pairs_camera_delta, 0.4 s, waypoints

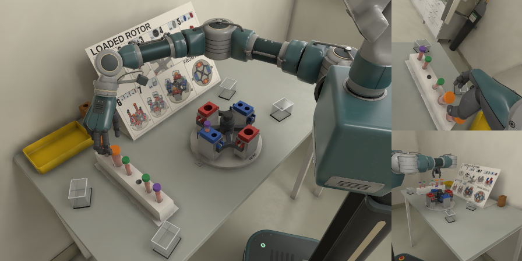R -239 33 888, 2 71 71, -25 69 -68, 52, tips 15 13 124, 24 80 126, 6 80 126, -10 41 66, -21 39 59. Base. Camera 1583, -1 -71 -71

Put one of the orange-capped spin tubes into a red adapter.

position x=-1 y=+0 z=+1 rotation rx=+0.1 ry=-0.1 rz=+0.3 grip=-1 thumb thumb_x=+0 thumb_y=+0 thumb_z=+0 index index_x=+0 index_y=+0 index_z=+0 middle middle_x=+0 middle_y=-1 middle_z=+0 ring ring_x=+0 ring_y=+0 ring_z=+0 little little_x=+0 little_y=+0 little_z=+0 | base forward=+0 left=+0 turn_left=+0.0
